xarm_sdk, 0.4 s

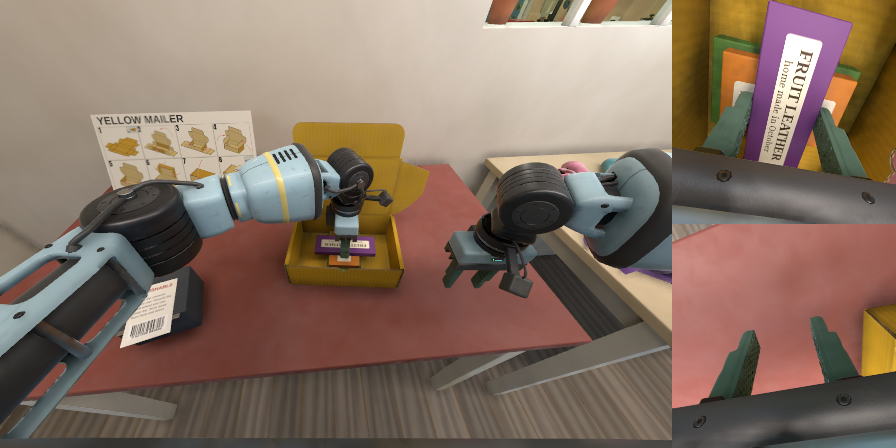R 432 -247 101, 0 1 -100, 0 100 1, 46. L 564 -22 53, 0 1 -100, -100 4 0, 54. Base. Head 0 46. Camera 208 0 493, 69 0 -72, 0 -100 0
right.set_servo_cartesian([432.1, -247.1, 100.9, 179.6, 0.2, 179.9])
right.set_gripper_position(359)
left.set_servo_cartesian([564.3, -21.7, 52.6, 179.8, 0.4, -92.2])
left.set_gripper_position(419)
base.move(0.0, 0.0, 0.0)
head.move(0.1, 46.0)

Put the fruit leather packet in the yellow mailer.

right.set_servo_cartesian([432.0, -247.1, 101.0, 179.6, 0.2, 179.9])
left.set_servo_cartesian([564.2, -21.5, 51.4, 180.1, 0.5, -92.2])
left.set_gripper_position(557)
base.move(0.0, -0.1, 0.0)
head.move(0.0, 46.0)
